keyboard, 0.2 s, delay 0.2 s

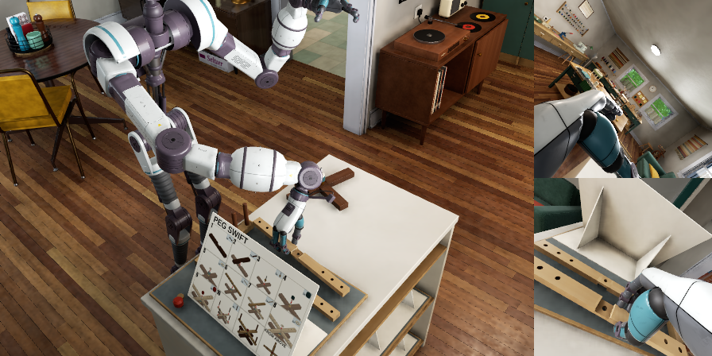R 4 1266 1180, 0 100 -1, -75 -1 -66, 26, tips 21 35 153, 34 81 154, 9 81 154. L 219 767 1869, 2 12 -99, -100 3 -2, 119, tips 21 14 152, 30 -130 154, 6 -130 154. Base. Camera 1329, -4 64 77, 100 6 0

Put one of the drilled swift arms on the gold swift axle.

R> d27 r11 w43 q11 x15
